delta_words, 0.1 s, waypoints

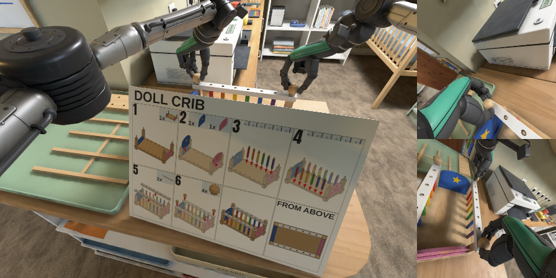R 229 293 484, -1 100 -1, -66 1 75, 21, tips 14 29 124, 24 64 125, 7 65 125, -10 40 61, -21 40 56. L -44 290 571, 0 100 1, 68 1 -73, 21, tips 16 -30 124, 23 -65 125, 6 -67 125, -10 -40 61, -21 -39 55. Base. Head 11 34. Camera 453, -3 71 70, 100 4 0

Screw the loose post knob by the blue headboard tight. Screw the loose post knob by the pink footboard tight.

R left 1 cw 27 tipright 1 close 16t503515496i499495498m499494498r500500497l500500497 L left 1 cw 26 close 16t500490498i500502499m500507498r500500497l500499497 B500500500 E497498
